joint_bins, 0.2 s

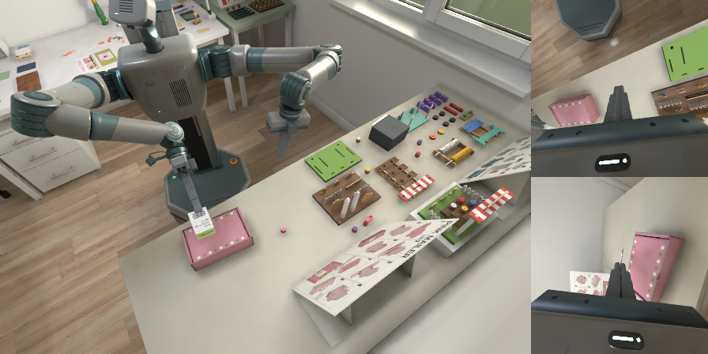R joints 119 10 -122 123 -141 76 33, 659 17 181, 86 10 -50, -49 -7 -87, 0. L joints 101 62 -81 108 -73 98 50, 539 339 200, 0 -18 -98, -1 98 -18, 0. Torso joints 548. Base. Camera 1170 134 941, -59 13 -80, 29 95 -6

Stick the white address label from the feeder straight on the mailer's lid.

124 125 125 129 117 135 134 0 127 123 127 125 127 126 131 0 128 128 128 128
